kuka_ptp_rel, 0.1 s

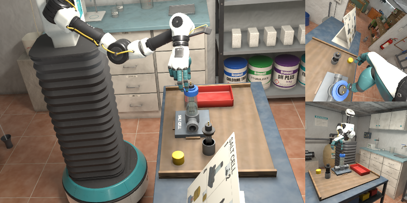R joints 52 22 62 -25 -109 83, 530 -521 263, 10 -2 -100, -29 -96 -1, 71, tips 15 4 124, 24 90 126, 6 90 126, -10 40 66, -21 39 59. Torso joints 436. Base. Camera 439 -1656 949, -3 83 -56, 99 -2 -10

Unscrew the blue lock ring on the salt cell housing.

PTP_REL {A1 1.52, A2 -1.60, A3 -3.16, A4 -1.48, A5 -0.48, A6 0.93}
